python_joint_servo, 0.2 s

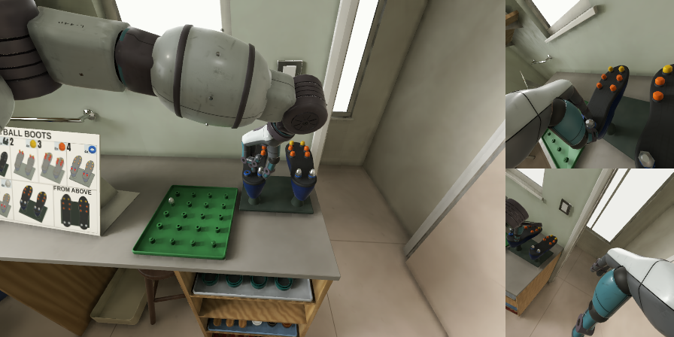R joints 105 82 -17 124 -85 110 -142, 470 -432 469, 0 -1 -100, 100 0 0, 119, tips 21 -14 152, 30 130 154, 6 130 155. L joints 142 20 -108 107 79 -101 136, 709 8 171, 1 -1 -100, -60 -80 0, 9, tips 21 -37 153, 23 -79 155, 9 -54 93. Torso joints 369. Base. Head 3 36. Camera 244 5 514, 81 4 -59, 5 -100 0
right.servo_j([1.837, 1.431, -0.300, 2.164, -1.477, 1.917, -2.472])
right.gripper.move(0.119)
right.move_thumb(0.021, -0.014, 0.152)
right.move_index(0.030, 0.130, 0.154)
right.move_middle(0.006, 0.130, 0.155)
left.servo_j([2.487, 0.357, -1.893, 1.868, 1.383, -1.757, 2.370])
left.gripper.move(0.009)
left.move_thumb(0.021, -0.037, 0.153)
left.move_index(0.023, -0.079, 0.155)
left.move_middle(0.009, -0.054, 0.093)
torso.move(0.369)
base.move(0.000, 0.000, 0.000)
head.move(0.053, 0.628)

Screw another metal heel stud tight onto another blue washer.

right.servo_j([1.837, 1.427, -0.302, 2.166, -1.478, 1.917, -2.467])
left.servo_j([2.550, 0.247, -1.997, 1.725, 1.640, -1.807, 2.660])
left.gripper.move(0.010)
left.move_thumb(0.021, -0.036, 0.153)
torso.move(0.370)
